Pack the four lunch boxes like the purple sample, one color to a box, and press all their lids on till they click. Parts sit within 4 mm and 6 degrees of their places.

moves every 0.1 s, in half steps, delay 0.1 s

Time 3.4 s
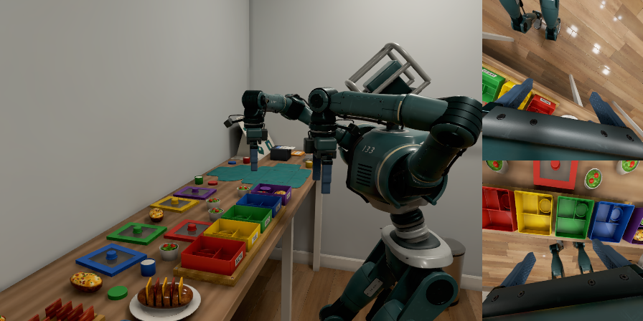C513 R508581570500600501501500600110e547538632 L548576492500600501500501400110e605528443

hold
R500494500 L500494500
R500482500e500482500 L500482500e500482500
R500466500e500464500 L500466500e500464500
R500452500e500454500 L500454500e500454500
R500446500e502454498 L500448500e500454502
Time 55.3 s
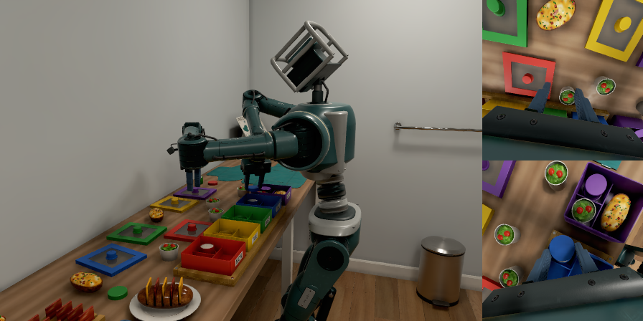C513 R509619631490594533595500530047e510536681 L454612603500600500538500593046e463560529

L500500500
hold
R500500500
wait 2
R499506486500502500500
R499512474500504500500
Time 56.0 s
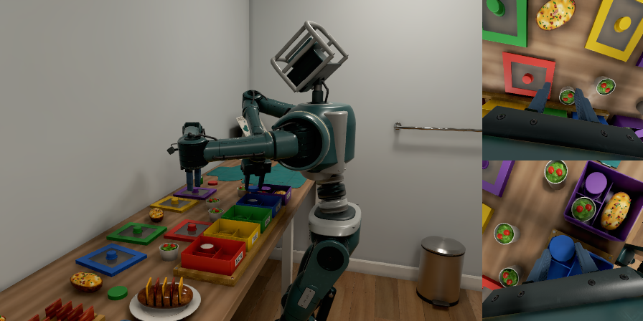C513 R509619631490594532595500530047e510536681 L454612603499600500538500593046e463560529

R497518474
R498524482500502500500
R500530492
R500530498
R500526500
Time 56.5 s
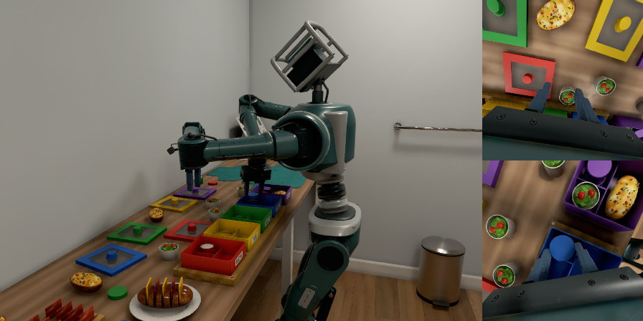C513 R509625626490594533596500528047e506541675 L454612603499600500538500593046e463560529

R500518500
R500512500
R500510500
R500508500
R500508500
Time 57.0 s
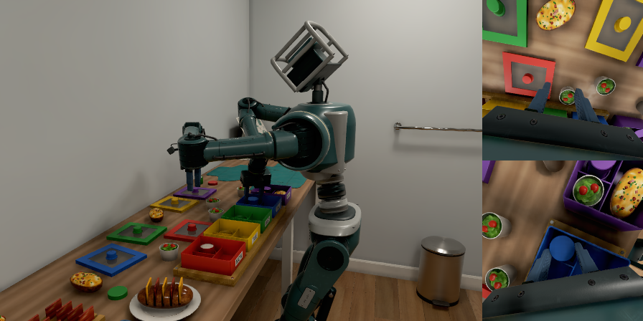C513 R509629626490594533596500528047e506544674 L454612603499600500538500593046e463560529

R500512500
R500516500
R500518500
R500520500
R500522500
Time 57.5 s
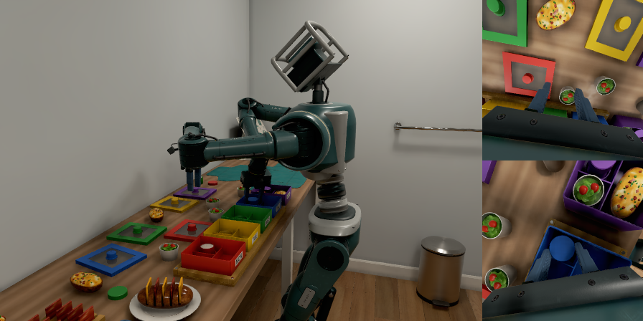C513 R509630626490594534596501528047e505544673 L454611603499600500538500593046e463560529

R500526500
hold
R500524500
R500514502
R500504502
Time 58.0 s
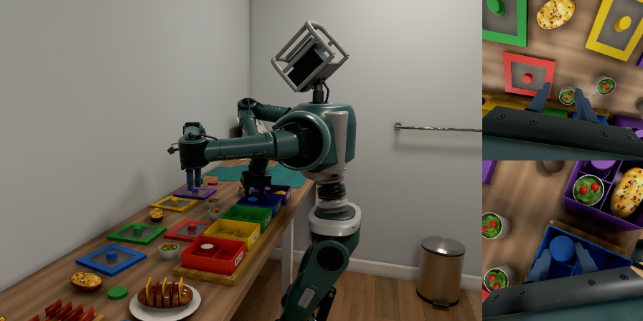C513 R509630626490593535596501528047e505545673 L454612603499600500538500593046e463560529

hold
R500504500
hold
hold
R500500500500500500500
hold
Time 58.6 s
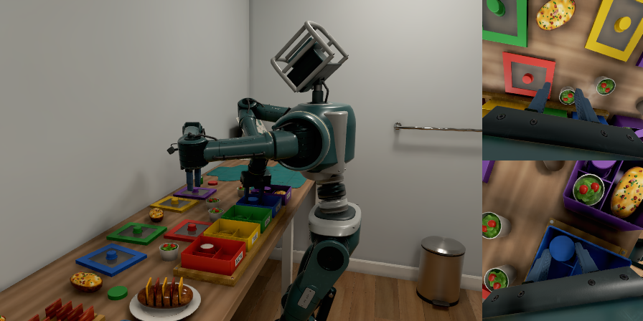C513 R509630626490594533596500528047e505544674 L454612603499600500538500593046e463560529

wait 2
R500500500500500500510
R500500500500500500505
hold
R500494500 L490502500500494500500
R500486500 L474504501500486500500
